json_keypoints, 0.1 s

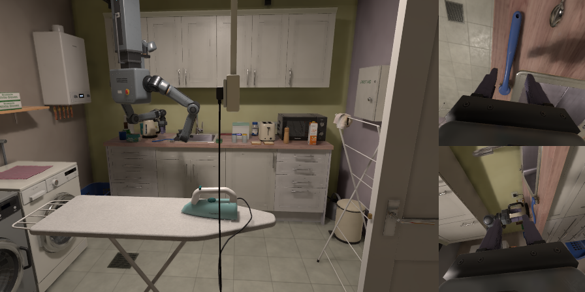R 421 -120 1055, 61 79 -2, -1 -1 -100, 45. L 518 207 1017, 0 0 -100, 87 49 0, 59. Base. Camera -1384 -1777 1497, 81 54 -23, 55 -83 0
{"right": {"points": [348.1, -215.4, 1057.1, 421.5, -119.8, 1087.7, 420.5, -120.4, 1022.6]}, "left": {"points": [518.1, 207.2, 1137.5, 552.6, 226.5, 1017.4, 483.2, 187.7, 1017.6]}, "base": [0.0, 0.0, 0.000]}

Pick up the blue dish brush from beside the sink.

{"right": {"points": [345.3, -216.6, 1051.9, 414.0, -118.2, 1084.5, 414.0, -118.1, 1019.4]}, "left": {"points": [518.5, 206.4, 1124.5, 553.1, 225.7, 1004.5, 483.8, 186.8, 1004.5]}, "base": [-0.1, -0.3, 0.000]}
